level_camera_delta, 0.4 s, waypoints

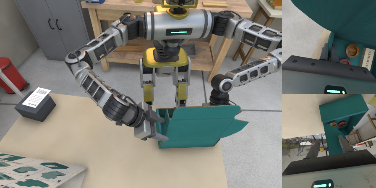R 74 522 282, 70 71 6, -7 -2 100, 62. L 304 624 330, 1 88 -47, -100 -2 -6, 9. Base. Camera 681, -1 76 65, 100 1 0

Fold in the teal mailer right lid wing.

R537494489501493500464 L501504500500499498491 B500500500
